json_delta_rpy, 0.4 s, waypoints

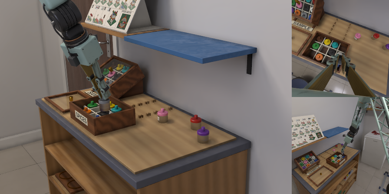R 701 -403 988, 40 10 -91, 26 -97 1, 12. Base. Camera 58 -1771 1480, 49 81 -33, 85 -53 -4

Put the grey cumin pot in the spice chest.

{"arm": {"position": {"x": -25.2, "y": 63.6, "z": -4.8}, "rotation": {"roll": 0.7, "pitch": 0.5, "yaw": 0.3}, "grip": 0.00}, "base": {"forward": 0.0, "left": -0.1, "turn_left": 0.0}}
